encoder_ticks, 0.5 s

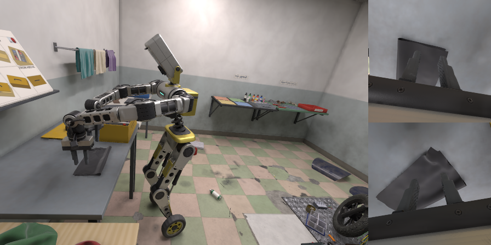R joints 82 -1 -91 56 -94 79 -80, 521 55 893, 2 11 -99, -69 -72 -10, 40. L joints 91 31 -108 56 101 -80 -82, 569 269 901, -5 2 -100, 96 -26 -6, 33. Torso joints 417. Base. Camera 492 1041 1400, -45 -82 -35, -89 44 13
2977,2038,1018,2683,976,2945,1142,40,3089,2402,822,2685,3199,1138,1116,33,417,0,0,2048

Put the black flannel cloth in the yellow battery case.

2991,2050,1019,2724,967,2959,1404,48,3122,2475,828,2785,3184,1144,1151,36,417,0,0,2048
